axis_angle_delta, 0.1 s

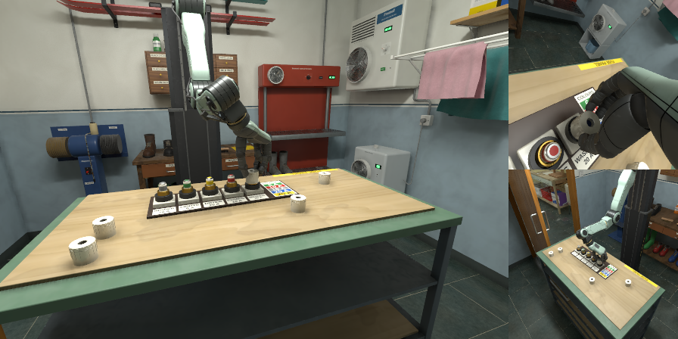R 536 108 92, 0 0 -100, -47 88 0, 38, tips 20 27 149, 31 85 150, 8 84 150, -13 49 80. Base. Camera 1236 -121 300, -91 31 -27, 32 95 -2

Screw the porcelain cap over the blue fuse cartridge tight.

position: 0.0 0.0 0.0; rotation: 0.00 0.00 -1.00 1.0; gripper: 3.1; thumb: 0.0 0.1 0.0; index: 0.0 -0.2 0.0; middle: 0.0 -0.5 0.0; ring: 0.0 0.0 0.0
base: 0.0 0.0 0.0
